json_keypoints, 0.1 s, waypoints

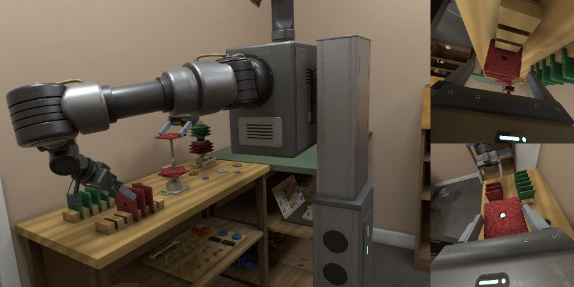R 520 -41 226, -1 87 -50, 100 1 0, 85. L 467 284 100, -2 -71 -71, 100 -3 -1, 110. Base. Camera -313 910 418, 55 -82 -19, -84 -55 -6
{"right": {"points": [521.0, -144.8, 286.3, 467.3, -41.4, 226.3, 572.7, -40.7, 225.9]}, "left": {"points": [469.6, 368.5, 184.6, 531.7, 281.9, 99.4, 401.8, 285.5, 100.2]}, "base": [0.0, 0.0, 0.000]}

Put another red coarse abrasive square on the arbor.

{"right": {"points": [520.6, -144.8, 236.4, 467.7, -41.1, 176.5, 572.4, -40.9, 175.7]}, "left": {"points": [468.8, 369.3, 184.0, 531.5, 282.4, 99.5, 401.6, 286.6, 98.8]}}
